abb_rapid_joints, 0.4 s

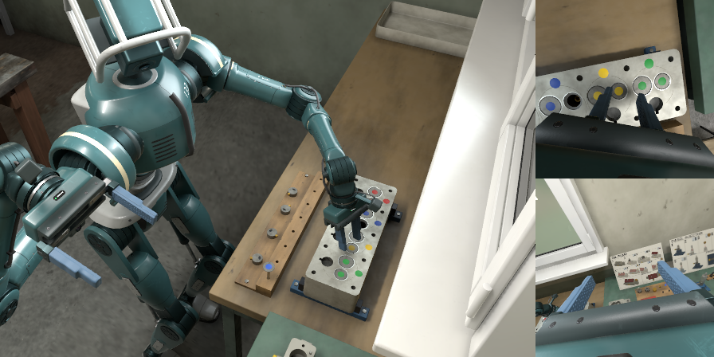R joints 15 80 58 121 -98 92 25, 344 -451 588, 96 -5 -27, -6 -100 -2, 110. L joints 71 19 -74 78 -119 79 32, 582 49 141, 30 -14 -94, -41 -91 1, 43. Torso joints 430. Base. Camera 688 -745 1142, -28 64 -71, 91 42 2
T_ROB_R: MoveAbsJ [14.6,79.8,57.9,121.4,-98.2,92.2,24.6], vmax, fine, tool0;
T_ROB_R: g_MoveTo 110.0;
T_ROB_L: MoveAbsJ [71.3,19.5,-73.7,78.4,-118.8,79.0,31.5], vmax, fine, tool0;
T_ROB_L: g_MoveTo 42.7;
Set_torso [430.0];
Set_base [0.0,0.0,0.0];

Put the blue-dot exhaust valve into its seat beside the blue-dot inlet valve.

T_ROB_R: MoveAbsJ [14.6,79.7,58.0,121.4,-98.2,92.2,24.5], vmax, fine, tool0;
T_ROB_L: MoveAbsJ [70.6,16.1,-75.9,91.4,-122.7,85.8,47.9], vmax, fine, tool0;
